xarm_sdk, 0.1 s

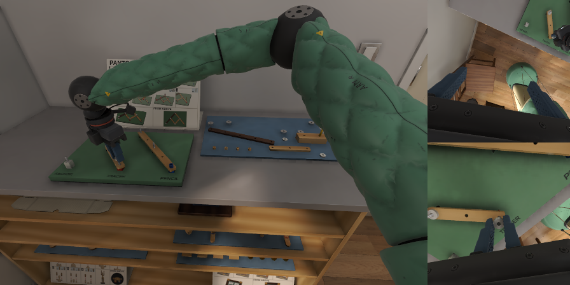R 673 240 72, 5 -5 -100, -66 -75 0, 18. L 548 543 485, 0 0 -100, 0 -100 0, 110. Base. Head -6 34. Camera 149 -3 465, 82 -10 -57, -11 -99 1
right.set_servo_cartesian([673.4, 240.3, 71.7, 179.8, -3.9, -41.6])
right.set_gripper_position(137)
left.set_servo_cartesian([548.4, 542.7, 484.9, 180.0, 0.1, 0.0])
left.set_gripper_position(850)
base.move(0.0, 0.0, 0.0)
head.move(-6.4, 34.1)

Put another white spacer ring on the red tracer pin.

right.set_servo_cartesian([674.2, 240.3, 69.2, 179.8, -3.9, -41.6])
right.set_gripper_position(0)
left.set_servo_cartesian([548.1, 542.5, 485.1, 179.9, 0.1, 0.0])
